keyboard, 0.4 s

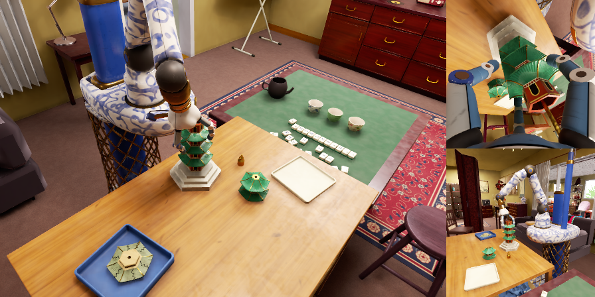R -68 569 722, 14 95 29, 41 -32 85, 93, tips 0 -49 147, 52 24 147, -52 24 147. Base. Camera 757, 3 64 76, 100 -5 0

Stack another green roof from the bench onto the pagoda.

> a3 f2 s5 z25 thumb 0 -20 0 index 24 12 0 middle -25 11 0
